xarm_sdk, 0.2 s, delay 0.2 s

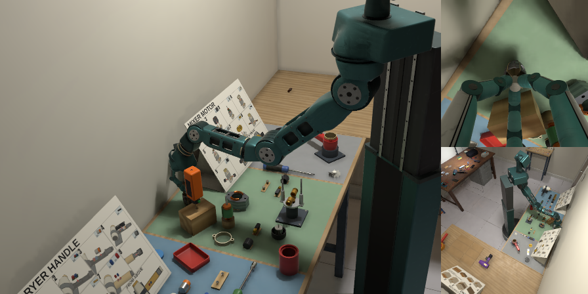R 426 -456 79, 0 0 -100, -79 62 0, 10, tips 0 -12 152, 12 7 152, -12 7 152. Base. Camera 878 966 1134, -33 -79 -52, -90 43 -8
arm.set_servo_cartesian([426.4, -456.0, 79.0, 180.0, -0.1, -128.3])
arm.set_gripper_position(58)
arm.move_thumb(0.0, -12.3, 152.3)
arm.move_index(12.1, 7.0, 152.3)
arm.move_middle(-12.0, 6.9, 152.3)
base.move(0.0, 0.0, 0.0)

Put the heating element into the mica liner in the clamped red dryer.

arm.set_servo_cartesian([426.6, -456.2, 111.1, 180.0, -0.1, -128.3])
arm.set_gripper_position(0)
arm.move_thumb(0.0, -0.2, 146.0)
arm.move_index(-4.1, -2.6, 142.4)
arm.move_middle(4.1, -2.5, 142.8)
